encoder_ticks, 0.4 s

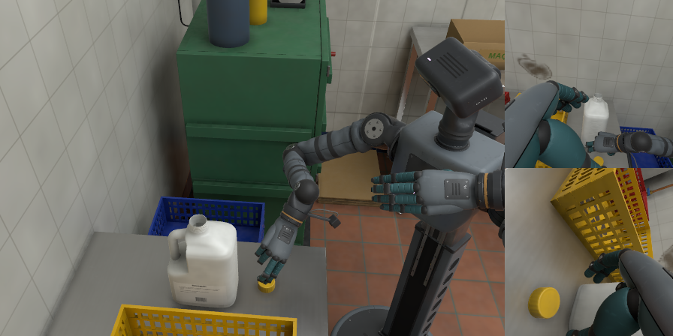R joints 35 48 -39 125 30 -79 7, 467 -181 90, 30 -34 -89, 80 60 4, 73, tips 15 3 124, 24 90 125, 6 91 125, -10 40 66, -22 39 60. L joints 85 39 -16 111 101 -90 61, 343 60 472, -15 -73 -66, -87 41 -26, 96, tips 15 12 123, 21 -106 124, 4 -106 125, -13 -107 122, -28 -104 102. Torso joints 769. Camera 977 387 1073, -48 -59 -65, -77 64 -1
2443,2597,1610,3475,2393,1150,2127,73,15,3,124,24,90,125,6,91,125,-10,40,66,-22,39,60,3010,2494,1869,3309,3200,1026,2743,96,15,12,123,21,-106,124,4,-106,125,-13,-107,122,-28,-104,102,769

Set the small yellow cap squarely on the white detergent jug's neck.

2465,2564,1605,3448,2396,1093,2158,72,15,3,124,23,90,125,6,91,125,-10,40,66,-21,39,60,3009,2494,1869,3309,3201,1026,2744,96,15,12,123,21,-106,124,4,-106,125,-13,-107,122,-28,-104,102,769
